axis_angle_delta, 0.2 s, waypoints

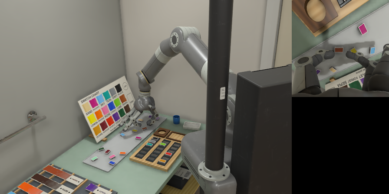R 699 167 36, -3 10 -99, -16 98 11, 31, tips 0 -29 158, 30 124 157, 0 26 160, -30 125 157. Base. Camera -659 500 843, 88 -23 -41, -28 -96 -6

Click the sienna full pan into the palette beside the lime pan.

position: 0.1 -0.1 -0.4; rotation: 0.16 -0.94 0.30 0.7; gripper: 3.1; thumb: 0.0 0.0 0.0; index: 0.0 0.0 0.0; middle: 0.0 0.0 0.0; ring: 0.0 -0.1 0.1
